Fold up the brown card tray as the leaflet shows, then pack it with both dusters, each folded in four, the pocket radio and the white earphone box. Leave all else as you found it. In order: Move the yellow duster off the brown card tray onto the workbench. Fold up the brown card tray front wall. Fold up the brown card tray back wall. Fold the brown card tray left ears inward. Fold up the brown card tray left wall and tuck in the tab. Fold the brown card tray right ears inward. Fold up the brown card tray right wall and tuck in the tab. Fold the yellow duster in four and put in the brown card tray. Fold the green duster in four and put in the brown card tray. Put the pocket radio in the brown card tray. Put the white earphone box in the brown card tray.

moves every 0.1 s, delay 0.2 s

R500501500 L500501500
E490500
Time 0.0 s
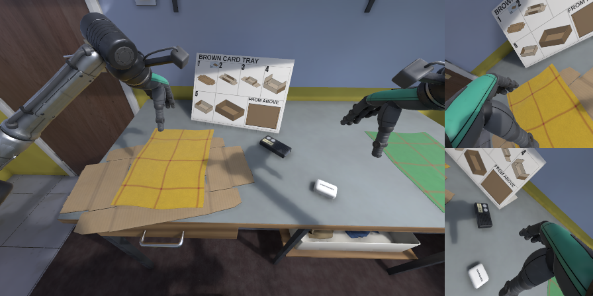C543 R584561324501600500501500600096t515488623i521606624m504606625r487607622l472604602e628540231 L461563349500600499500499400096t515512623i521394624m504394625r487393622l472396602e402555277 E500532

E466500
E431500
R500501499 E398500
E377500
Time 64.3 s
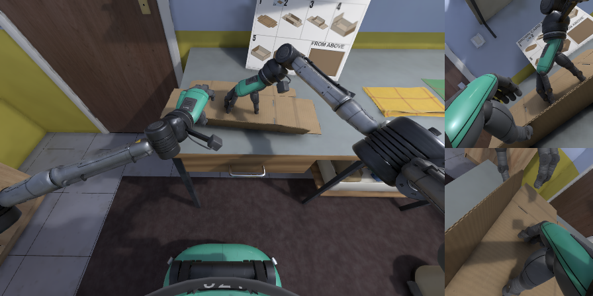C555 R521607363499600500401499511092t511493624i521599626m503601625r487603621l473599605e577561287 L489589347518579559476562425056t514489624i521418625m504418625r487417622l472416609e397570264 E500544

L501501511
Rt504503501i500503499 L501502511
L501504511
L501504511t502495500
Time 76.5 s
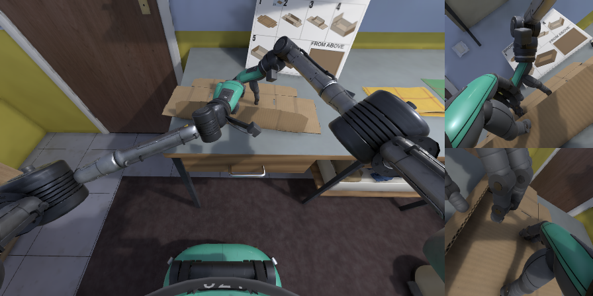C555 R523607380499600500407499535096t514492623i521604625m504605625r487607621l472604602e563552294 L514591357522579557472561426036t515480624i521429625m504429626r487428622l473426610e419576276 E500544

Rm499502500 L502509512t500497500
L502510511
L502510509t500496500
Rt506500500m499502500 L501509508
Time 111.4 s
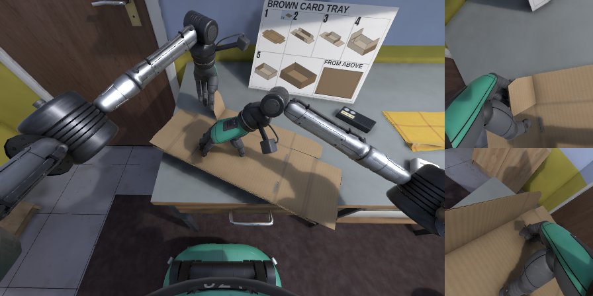C555 R502607316499600501400499504096t515489623i521606624m504606625r487607621l472604602e594573270 L490594357499587450498450413036t515479625i521428625m504428625r487426622l472425609e438552294 E500544

L481500510t500502500i500498500
L481498510501501500500t500503500i500497500m500497500r500497500l500498500
L482496509502503500500
L486492508503506500500t500504500i500496500m500496500r500496500l500496500
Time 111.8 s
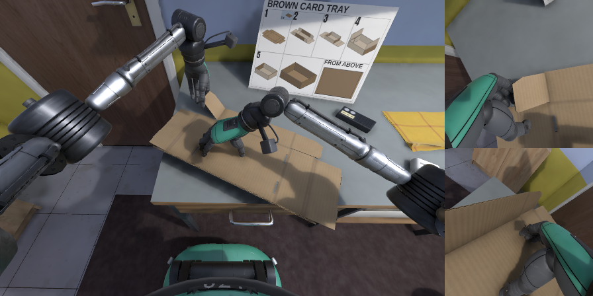C555 R502607316499600501400499504096t515489623i521606624m504606625r487607621l472604602e594573270 L482594361499587450498450413040t515481624i521426625m504426625r487425622l472423609e435551294 E500544

L490487506505509500500
L493483505506512499500t500505500i500495500m500495500r500495500l500495500
Rt500503500 L496482503507514499500
L499484503507515498500t500505500i500495500m500496500r500496500l500496500
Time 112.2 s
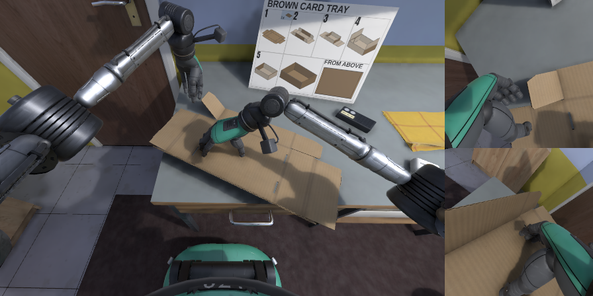C555 R502607316499600501400499504096t515489623i521606624m504606625r487607621l472604602e594573270 L477590364494589455489455411047t515484624i521422625m504422625r487421622l472419610e431549294 E500544

L502488502507517497500m500497500l500497500e489496498
L503493501506517497500t500504500i500496500m500496500r500496500l500496500e490497498
Rt499504501 L505496500505518497500
L506499500504519496500t500504500i500496500m500496500r500496500l500497499
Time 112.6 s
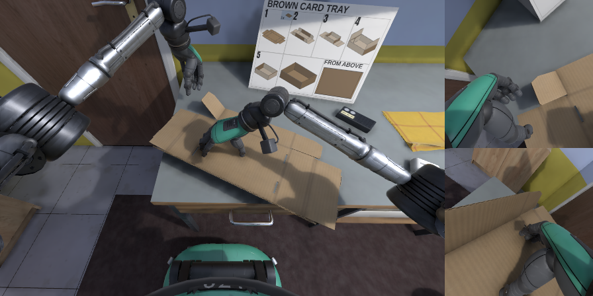C555 R503607316499600501400499504096t515489622i521606624m504606625r487607621l472604602e594572270 L477584366488594466468465412057t515489624i521417625m504417625r487417622l472414610e427548293 E500544

L507500500504519496500r500497500l501498499
L507501500505519496500t500504500i500496500m500496500r500496500l501497499
L507501500505519496500t501504500i500497500l501499500
Rm500501500 L506501500505518496500t500504500i500496500m500496500r500496500l500497499
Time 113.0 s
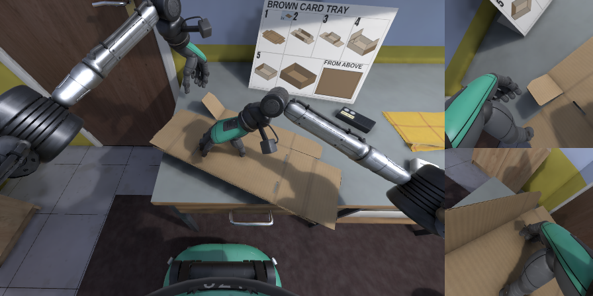C555 R502607316499600501400499504096t515488622i521606624m504606625r487607621l472604602e594573270 L479583366485596476444472422065t515493624i521413625m504413625r487412622l472411609e425550292 E500544

L506501500504518496500t500504500i500497500m500497500l500497499
L506502500504519496500t500504500i500496500m500496500r500496500l499496498
L506501500504519496500t500504500m500497500r500497500
L506501500503519497500t500504500i500496500m500496500r500496500l500497499
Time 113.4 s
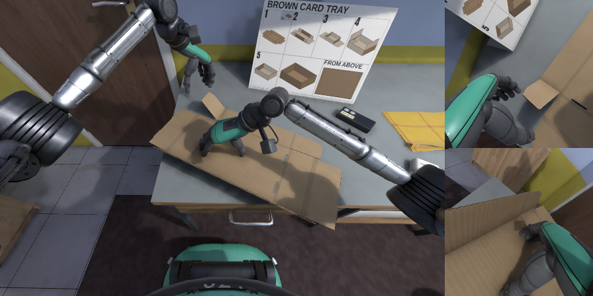C555 R502607316499600501400499504096t515488622i521606624m504606625r487607621l472604602e594573270 L482583366486598487423481439074t515498624i521409625m504409625r487408622l473407608e425551292 E500544

L506501499502519497500l500497499
L507502499501519496500t500503500i500496500m500496500r500496500l500497499
L506502498501519496500
Rt500504501 L506502498500520497500t500503500i499497500m500496500r500497500l500496498
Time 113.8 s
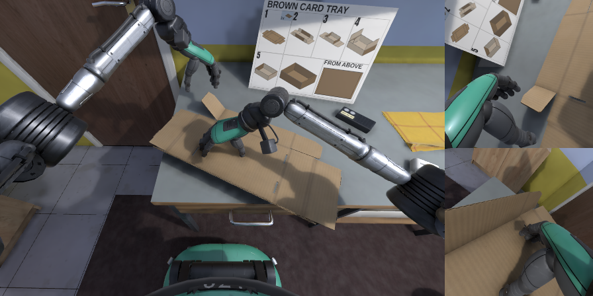C555 R502607316499600501400499504096t515489622i521606624m504607625r487607621l472604602e594573270 L484583366488599495409487461082t515502624i521405625m504405625r487404622l472404606e427552292 E500544

L506502498500520497500
L506502499500519497500t500503500i500497500m501497500r500497500l500496498
L506502499500519497500
L507502499500519497500t500503500i500497500m500497500r500496500l499496498
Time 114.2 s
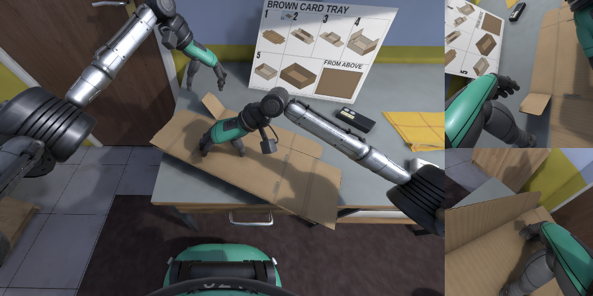C555 R502607316499600501400499504096t515489622i521606624m504607625r487607621l472604602e594573270 L487583366492600498401492489090t515505624i521401625m503401625r487401622l473402606e433550294 E500544

L506502499500519497500
L505502499500518497500t501503499i500497499m500497500r501497500l499497498
L505502499500517497500
Rm500499500 L504502499500513498500i500499500l500498499
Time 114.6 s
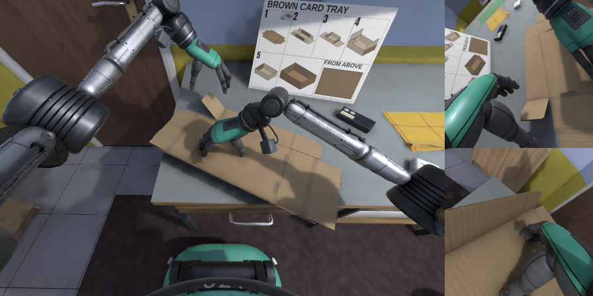C555 R502607316499600501400499504096t515489623i521606624m504607625r487607621l472604602e594573270 L490583365497600499401497516096t514509624i521397625m504398625r487397622l472399604e442544296 E500544

L503501499500509499500t500501500m500499500
L502501499500505499500
hold
hold
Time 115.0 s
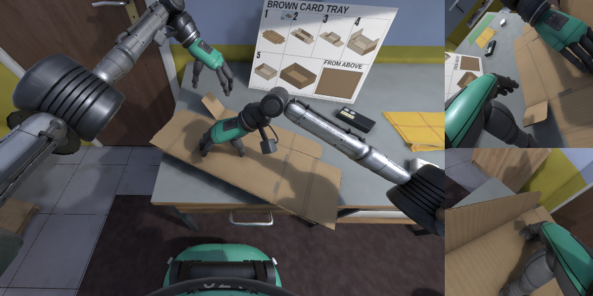C555 R502607316499600501400499504096t515489623i521606624m504606625r487607621l472604602e594573270 L491584365500600500405500532096t515511623i521396625m504396625r488396622l472398603e449539297 E500544

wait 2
Rm500500501
hold
L500501501
hold
Rm500501499 L500501501
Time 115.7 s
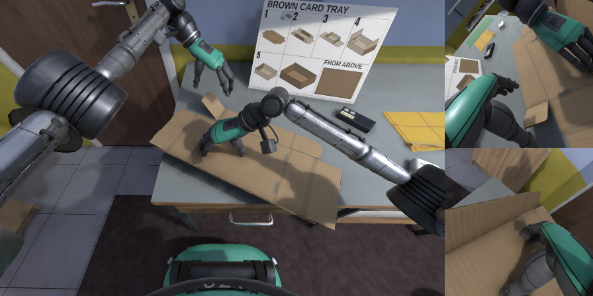C555 R502607316498600501400498504096t515489623i521606624m504606626r487607621l472604602e594573270 L492583364500600500406500533096t515510624i521396625m504396625r488396622l472397603e449539297 E500544

L499502501
hold
hold
hold
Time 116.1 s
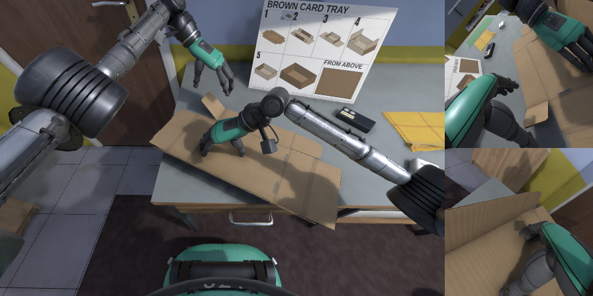C555 R502607316499600501400499504096t515489623i521606624m504607625r487607621l472604602e594573270 L492583365500600500406500533096t515510624i521396625m504396625r488396622l472397603e450538297 E500544

Rm500499500
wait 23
L500502500
L500504500t500499500m500501500
L500510500
L501515500t500499500i500501500m500502500r500501500l500501501
L501518500
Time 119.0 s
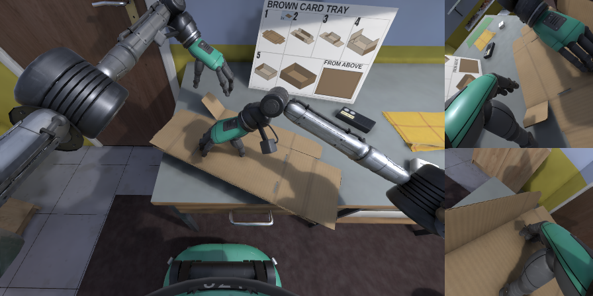C555 R502607316499600501400499504096t515489623i521606624m504606625r487607621l472604602e594573270 L492584365500600500406500533096t515510624i521396625m504396625r488396622l472397603e450539297 E500544

L501518500t500498500i500502500m500503500r500502500l500502501
L501515500i500502500r500503500
Rt499503500 L502511500t500496500i500504500m500503500r500502500l500499500
L502507500t500495501r500504500l500502501
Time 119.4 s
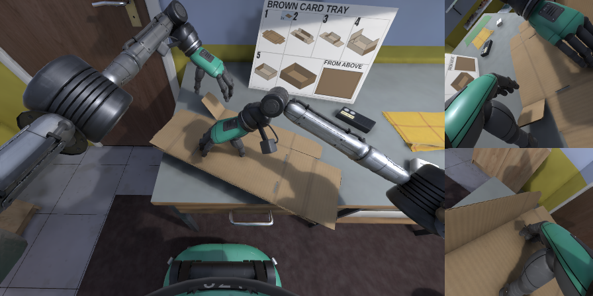C555 R502607316499600501400499504096t515489623i521606624m504606625r487607621l472604602e594573270 L492591364500600500406500533095t515508624i521398625m504399625r488397622l472399604e451541296 E500544

L502505499t500488502i500506501m500503500r500506500l500505502
L502503499t500497500i500503500m500504500r500504500l500502501
L502503499t500491501i500505501m500503501r499505500l500503501
L502504500t500502499i500501499m500502500r499501500
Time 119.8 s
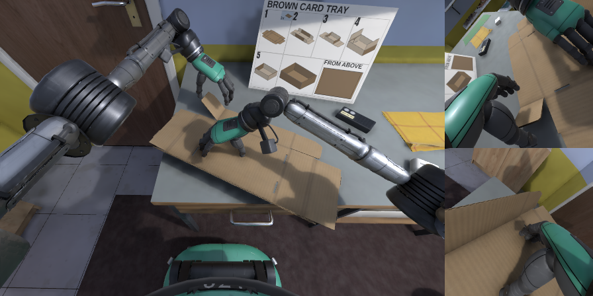C555 R502607316499600501400499504096t515489622i521606624m504606625r487607621l472604602e594573270 L493593364500600500406500533082t515500625i521404626m504402625r488403622l473404607e451543296 E500544

L502504500t500497500i500502500m500502500r500505500l500503501
L502502499t500486500i500507501m500505500r500504500
L502502499t500497500i500504500l499501500
L502502499t500499500i500504500m500505500r500504500
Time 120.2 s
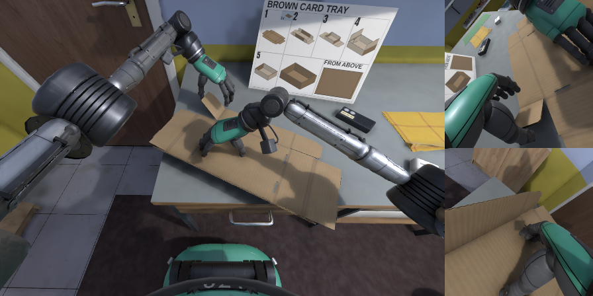C555 R503607316499600501400499504096t515489622i521606624m504606625r487607621l472604602e594573270 L494594364500600500406500533077t515498625i521407625m504405625r487407622l473410609e451544296 E500544

L503501499t500502499m500505500r500504500l499501500
L502501499i500504500m500505500r500504500
L502501499t500498500m500505500r500505500l499500499
L502501499t500497500i500504500m500505500r500505500l499499499
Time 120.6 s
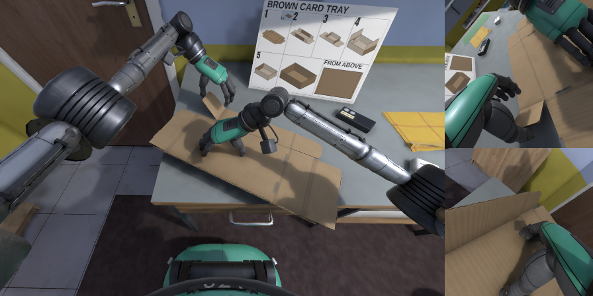C555 R503607316499600501400499504096t515489622i521606624m504606625r487607621l472604602e594573270 L495594363500600500406500533066t515493625i521412626m504411625r487412622l473415610e450545296 E500544

L502501499t500495500i500504500m500505500r500505500l499498499
L502502499i500504500m500505500r500504500l499497498
L502502499t500496500i500504500m500505500r500505500l499492498
L502501499t500501500i500504500m500504500
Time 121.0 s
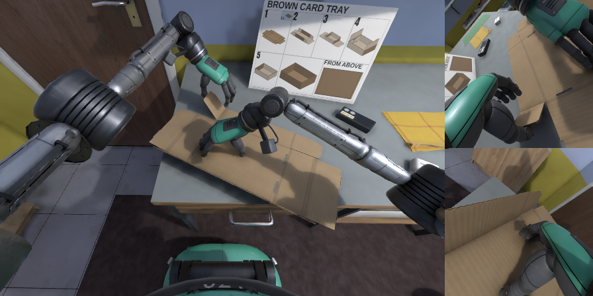C555 R503607316499600501400499504096t515489622i521606624m504606625r487607621l472604602e594573270 L496594363500600500406500533057t515489624i521417626m504417625r487417622l473418611e450545296 E500544

Lt500494500m500502500r500505500
L502501499t501481498i500509499m500504499r500504500l500498499
Lt501475496i500511498m500506499r500504500
L502501499t502470492i500516497m500509498r500503500l500502500
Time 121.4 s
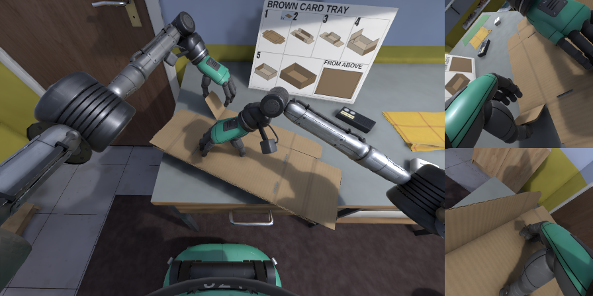C555 R503607316499600501400499504096t515489622i521606624m504606625r487607621l472604602e594573270 L496594362500600500406500533049t515486624i521421626m504422625r488423622l472410609e449546296 E500544

L502501499t502475491i500516496m500511498r500505500l500503501
L503501499t501485495i500512498m500510499r500506500
Lt500497500i500505500r500509500
Rt500504501 L503501499t500501501r500507500
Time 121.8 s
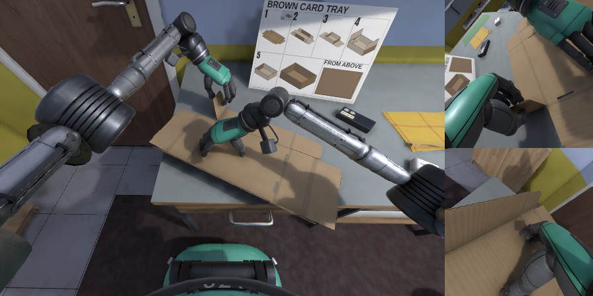C555 R503607316499600501400499504096t515489622i521606624m504606625r487607621l472604602e594573270 L497594362500600500406500533003t517454617i521439622m504433623r488428622l472412609e449547296 E500544

Lt500501501l500499500
L502502499t500501501i500501500
Lt500498500i500503499m500503500r500505500
Lt501489496i500507498m500505499l500499500
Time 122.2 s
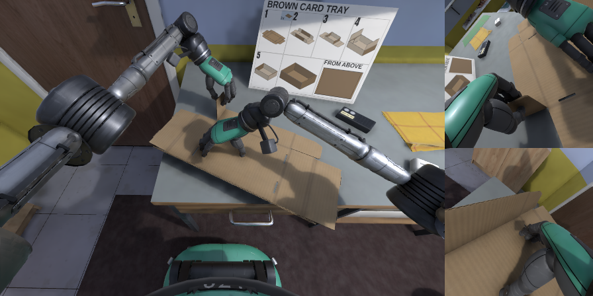C555 R502607316499600501400499504096t515488622i521606624m504606625r487607621l472604602e594573270 L498594361500600500406500533002t517456619i521441623m504437623r488435622l472413610e449547296 E500544

Lt502485494i500508498m500506499
L501502500t503481490i499510497m500506498r500506498
Lt503480489i499510496r501507497
Lt504478488i499513495m500509498
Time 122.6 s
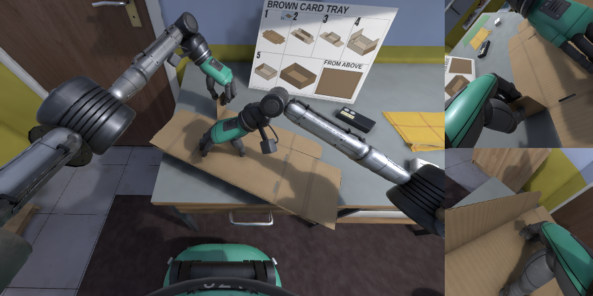C555 R502607316499600501400499504096t515489622i521606624m504606625r487607621l472604602e594573270 L498594361500600500406500533000t516455620i521442623m504440624r487437623l472412610e449547296 E500544

L500501500i500514495
Lt504477487m500509497r500506498
L500502500t504476486i499514494m500509496r500505498
Lt504475486i499515494
hold
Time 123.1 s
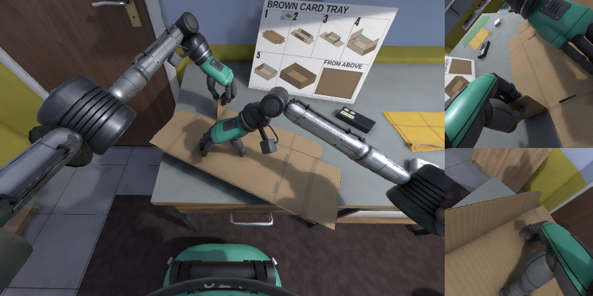C555 R502607316499600501400499504096t515489622i521606624m504606625r487607621l472604602e594573270 L499594361500600500406500533000t516455620i521443624m504441624r488438622l472412610e449547296 E500544

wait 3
Lt505474485
hold
L500502501501500501500
hold
hold
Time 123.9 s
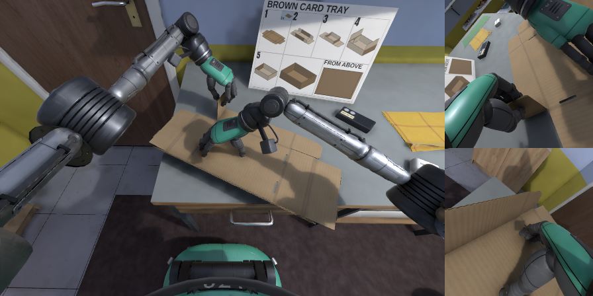C555 R502607316499600501400499504096t515489622i521606624m504606625r487607621l472604602e594573270 L499594361500600500406500534000t516455620i522444624m504441624r487438622l472412610e449547296 E500544

hold
hold
hold
hold
Lt505474484i498516493r500504499
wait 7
Lt506473483
hold
hold
hold
L499502500i497517492m501509497
L499502499
L498501497
L497500495i500516493e486505500
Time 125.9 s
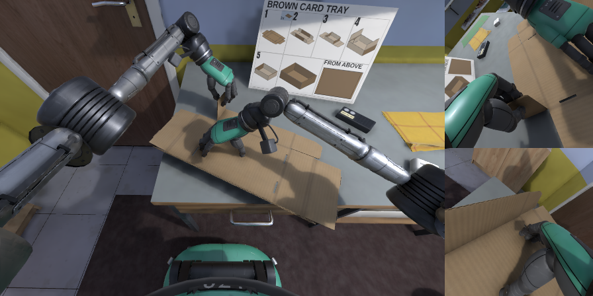C555 R502607316499600501400499504096t515489622i521606624m504606625r487607621l472604602e594573270 L499594361500600500406499534000t516454620i521443624m504440625r487438622l472412610e448548295 E500544

L496499494
L495499493
L495499492
L496499492t507472482i500517492m500510496r501503500
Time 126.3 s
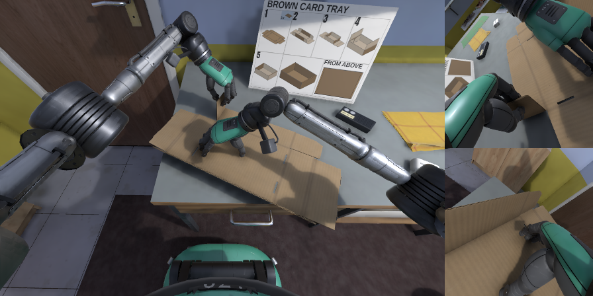C555 R502607316499600501400499504096t516489622i521606624m504606625r487607621l472604602e594572270 L498593359499600501406499534000t516454620i519443624m504441625r487438622l472412610e443551295 E500544

L496498492
Rt497501500 L496498492
L497499491
L497500491
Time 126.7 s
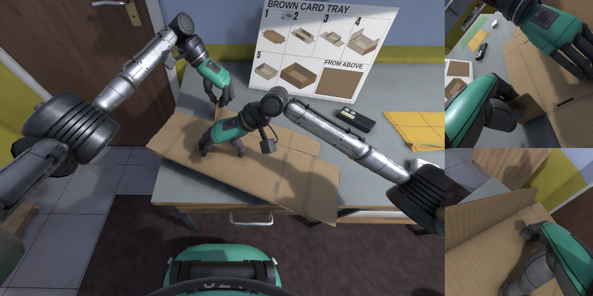C555 R502607316499600501400499504096t518492623i521606624m504606625r487607621l472604602e594572270 L496593356499600501406499534000t515454620i517443624m503442625r488439622l472412610e438554293 E500544

Rt495500500 L497500491
L496500492
Rt494499500 L497501491
L497501491
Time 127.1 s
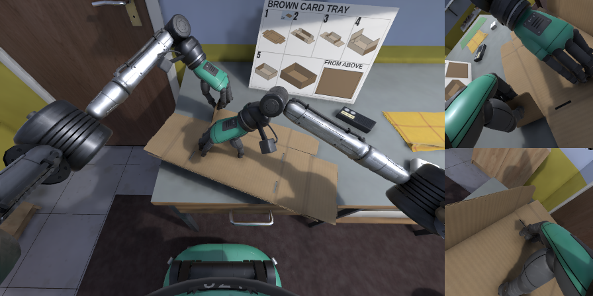C555 R502607316499600500400499505096t518494623i521606624m504606625r487607621l472604602e594572270 L494593352499600501406499533000t515453619i516442624m503442625r488440622l472412610e434557292 E500544

Rt493500499 L497501491
L497502491t507474484i504518493m501507497r500506497
L497502492
L498503492i503520492r500504498
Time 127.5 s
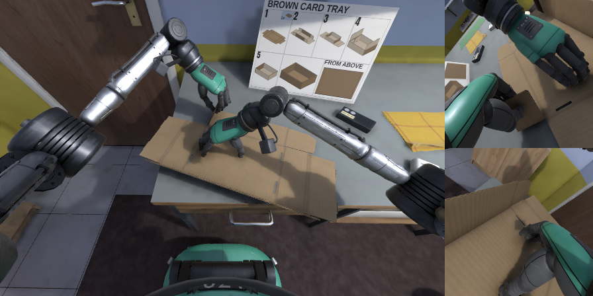C555 R502607316499600500400499505096t516492623i521606624m504606625r487607621l472604602e594572270 L493593349499600501406499533000t515453619i516442624m503442625r488441622l472412610e430559290 E500544

L497505492
L496507491i498522490m501507497r500501500
L496509491
L496512491
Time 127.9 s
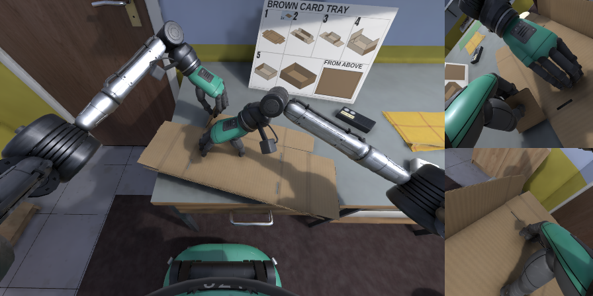C555 R502607316499600501400499505096t514491622i521606624m504606625r487607621l472604602e594573270 L491593347500600501406499533000t518452619i524441625m504443625r488443621l472412610e427561289 E500544

L496514491t505475484i496523489
Rt497501500 L495516491t502479489i496520492m500509496r500504499
L496516493
Rt498501500
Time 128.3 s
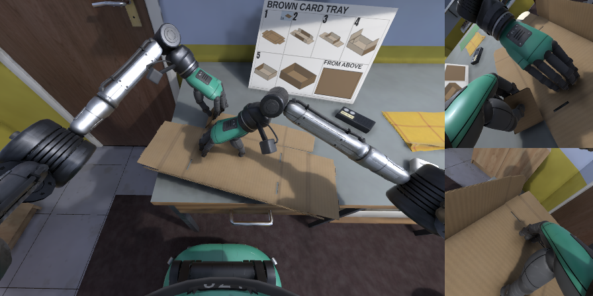C555 R502607316499600501400499505096t514491622i521606624m504606625r487607621l472604602e594573270 L490594345500600502405499533000t515451619i520440625m504442625r488443621l472412610e424563287 E500544

hold
Rt499501500 L497516497
hold
Rt500501500
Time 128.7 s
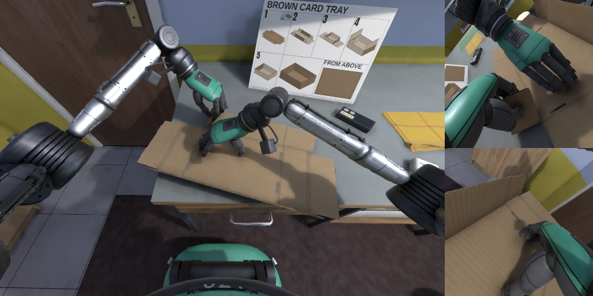C555 R502607316499600501400499504096t514491622i521606624m504606625r487607621l472604602e594573270 L490594344500600502405499532000t516452619i524440626m504443625r488445621l472412610e424563287 E500544

Rt500501501
hold
Rt501501501
hold
hold
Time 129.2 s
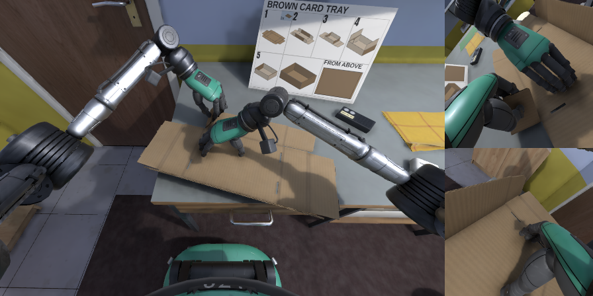C555 R502607316499600501400499504096t514491623i521606624m504606625r487607621l472604602e594573270 L490594344500600502405500532000t516452619i524440626m504443625r488445621l472412610e424563287 E500544

Rt501501500
R500504501 L497515498
R500501501 L498513498
R500498501t502501500 L498511499
R500494501 L499509499
R500492500t500497500 L499506499
R500492500t499496500 L499504499
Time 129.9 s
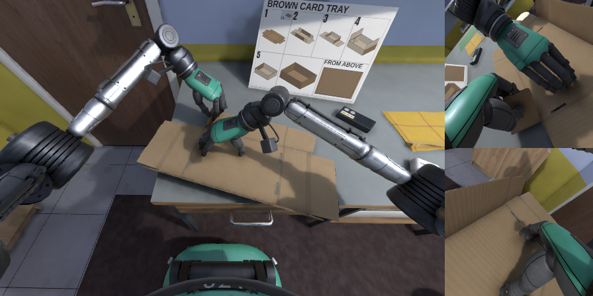C555 R502606316498600501400498504096t516492623i521606624m504606625r487607621l472604602e594572270 L490593344500600501405499533000t516452619i524440626m504443625r488445621l472412610e424562287 E500544

R500493500 L500502500
R500496500 Lt503479488r501504498
R500499499t500499500
hold
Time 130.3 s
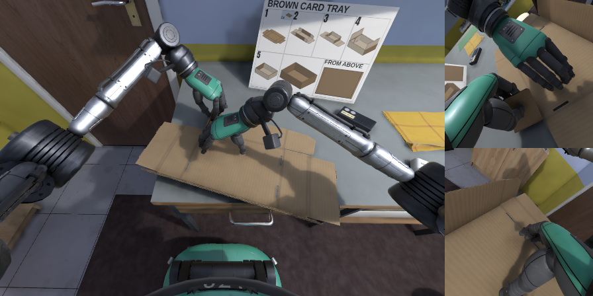C555 R502602316498600501400498504096t515488623i521606624m504606625r487607621l472604602e594571270 L490593344500600500406499533000t517452620i525441626m504443625r488444621l472412610e425562287 E500544

R500501500
hold
hold
hold
hold
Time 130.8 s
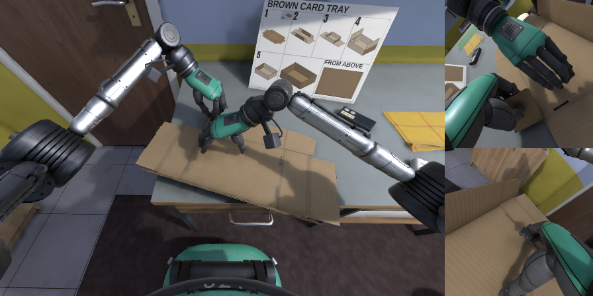C555 R502602316497600501400497504096t515487623i521606624m504606625r487607621l472604602e594571270 L490593344499600500406499533000t517452619i525441626m504443625r488444621l472412610e425562287 E500544

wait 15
Lt501479488
hold
hold
hold
hold
hold
hold
hold
R499501500 L499501500
R498501499 L498501500500499500500
R496501499 L495501500
R494501498500499499500 L492502500500498500500
R492501498 L489502500501497500500
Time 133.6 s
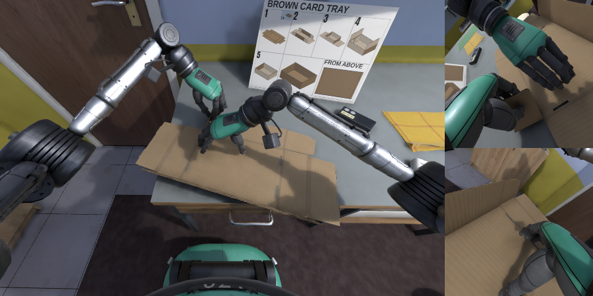C555 R502602316497600501400497504096t515487623i521606624m504606625r487607621l472604602e594571271 L489593344499600500405500532000t516452619i525441626m504443625r488443621l472412610e424562287 E500544

R490501498500498499500 L486502500501496500500i495519492m501510495
R489502498499498500500 L484503500500496500500
R488501498500498500500 L482503501500495500500
R488501498500498500500 L482503501500495500500
